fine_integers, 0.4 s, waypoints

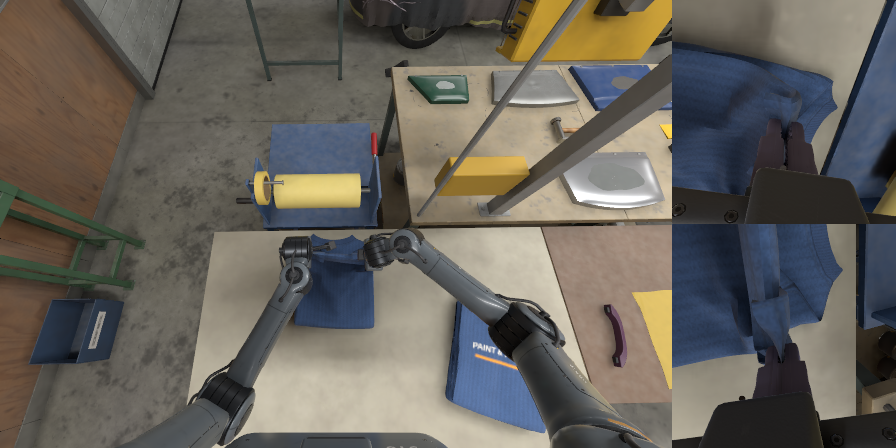R 434 -111 117, 20 0 -98, 98 2 20, 4. L 440 101 117, 20 0 -98, 98 2 20, 7. Base. Head 0 69. Camera 216 0 980, 36 0 -93, 0 -100 0
43398,-11120,11659,20940,21370,2124,407,44015,10072,11687,20985,21391,2108,726,0,0,0,-3,12009

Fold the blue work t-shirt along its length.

40172,-10939,16049,20892,21389,2152,0,40916,10238,16089,20505,20889,3100,654,21,2,0,-10,12009
